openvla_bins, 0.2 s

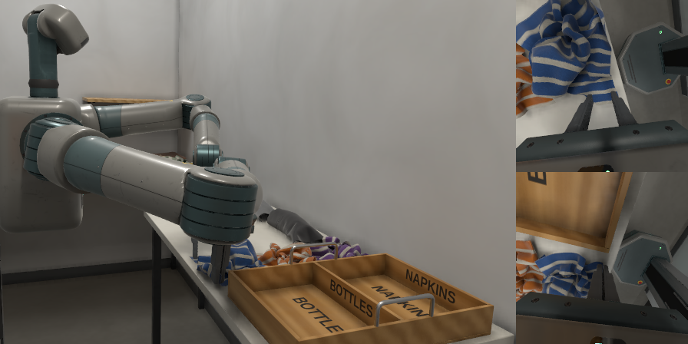R -93 242 1142, -13 92 37, -88 6 -47, 2. L -142 218 1332, -4 99 16, -97 0 -23, 44. Base. Camera 445, 4 -99 -16

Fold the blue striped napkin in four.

128 128 128 128 128 128 0 127 130 129 128 128 128 88 128 128 128
